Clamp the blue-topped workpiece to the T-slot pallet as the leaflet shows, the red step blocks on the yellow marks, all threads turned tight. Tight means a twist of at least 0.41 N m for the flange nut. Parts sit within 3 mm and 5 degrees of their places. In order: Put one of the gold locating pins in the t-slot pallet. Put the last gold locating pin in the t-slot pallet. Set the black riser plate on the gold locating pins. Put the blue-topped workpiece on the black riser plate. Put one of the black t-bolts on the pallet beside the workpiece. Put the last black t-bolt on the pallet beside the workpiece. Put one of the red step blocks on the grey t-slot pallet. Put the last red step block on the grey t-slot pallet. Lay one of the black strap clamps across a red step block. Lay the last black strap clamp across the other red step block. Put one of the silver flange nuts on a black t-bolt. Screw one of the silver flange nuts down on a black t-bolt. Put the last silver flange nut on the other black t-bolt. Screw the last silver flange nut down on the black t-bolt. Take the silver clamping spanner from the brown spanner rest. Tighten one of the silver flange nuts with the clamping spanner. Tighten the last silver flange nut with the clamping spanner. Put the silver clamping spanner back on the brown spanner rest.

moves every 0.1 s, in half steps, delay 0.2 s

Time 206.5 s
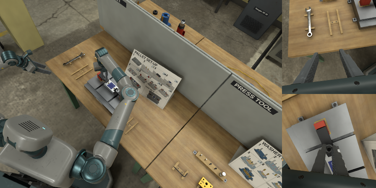C559 R456782449500600500600500496016e503723378 L355765448538585538571500429060e263729375

R500498496500640500500
R500498496500642500500
R500498496500642500500
R502498496500642500500
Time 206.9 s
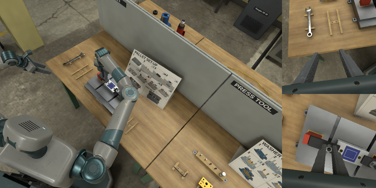C559 R456782449500600500565500424016e503723378 L355765448538585538571500429060e263729375

R502498496500642500500
R502498496500642500500
R500498496500632500500
R500496496500590500500
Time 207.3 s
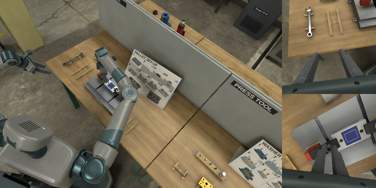C559 R456782449500600500498500400016e503724378 L355765448538585538571500429060e263729375

R500496498500546500500
hold
hold
hold
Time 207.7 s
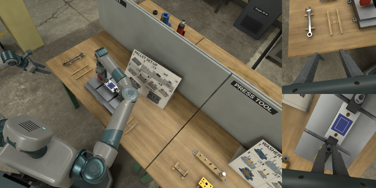C559 R456782449500600500459500409016e502724378 L355765448538585538571500429060e263729375

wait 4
R500496496
hold
hold
R500496496500500502512
hold
hold
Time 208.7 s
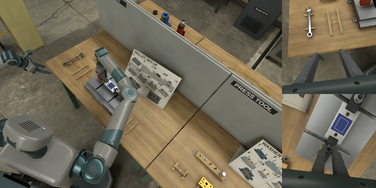C559 R456782449500600500459500409028e502724378 L355765448538585538571500429060e263729375

hold
R502500498500490500500
R502498498500450500500
R502498496500406500500
R500498496500374500500
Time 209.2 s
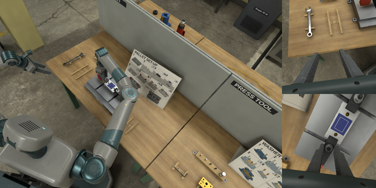C559 R456782449500600500467500406028e502724378 L355765448538585538571500429060e263729375

R500498496502362500500
R500498498502360500500
R502498498502360500500
R502498496500360500500
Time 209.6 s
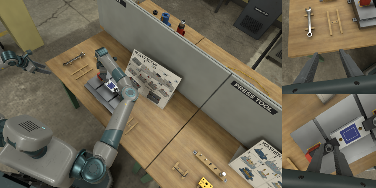C559 R456782449500600500541500409028e503723378 L355765448538585538571500429060e263729375

R502496496500358500500
R500496496500358500500
R500498498500358500500
R500498498500358500500
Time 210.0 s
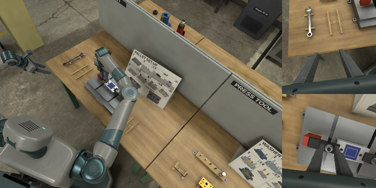C559 R456781449500600500591500459028e503722378 L355765448538585538571500429060e263729375

R502498498500358500500
R500498496500358502500
R500498496500360502500
R500498496500360502500
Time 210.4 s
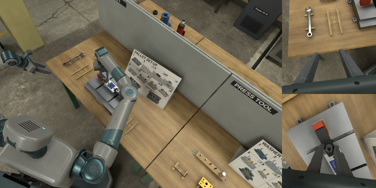C559 R456781449500600500587500549028e502721378 L355765448538585538571500429060e263729375

R502498496502358500500
R502498496502358500500
R502498496500358500500
R502498498500360500500
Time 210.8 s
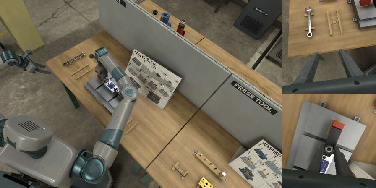C559 R456781449500600500532500595028e503721378 L355765448538585538571500429060e263729375

R500498498500360500500
R500498498500358500500
R500498496500358500500
R502498496500358500500
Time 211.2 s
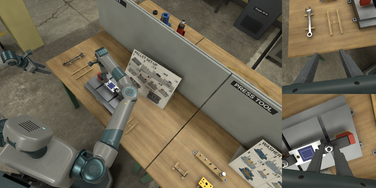C559 R456782449500600500443500582028e503720378 L355765448538585538571500429060e263729375

R502498496500358500500
R502496498500364500472
R500496498500400500500
hold
